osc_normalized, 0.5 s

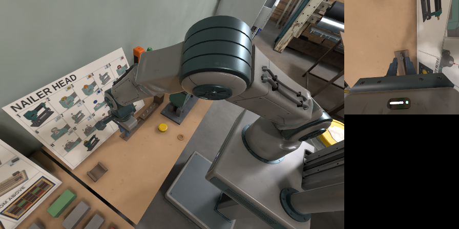R 537 239 41, -1 0 -100, 100 -1 -1, 22. Base. Camera 253 453 650, 24 -56 -79, -81 -57 16

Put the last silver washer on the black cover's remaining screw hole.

[0.005, 0.002, -0.078, 0.000, 0.000, 0.000, 0.60, 0.000, 0.000, 0.000]
